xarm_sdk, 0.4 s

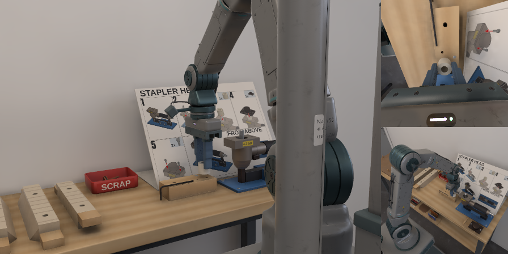R 484 -55 78, -1 0 -100, 100 0 -1, 31. Camera -392 457 355, 87 -47 -18, -48 -88 -3
arm.set_servo_cartesian([484.3, -54.8, 77.5, -179.6, 0.2, 90.2])
arm.set_gripper_position(237)

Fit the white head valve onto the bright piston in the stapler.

arm.set_servo_cartesian([484.1, -57.0, 161.2, -179.6, 0.2, 90.2])
arm.set_gripper_position(210)
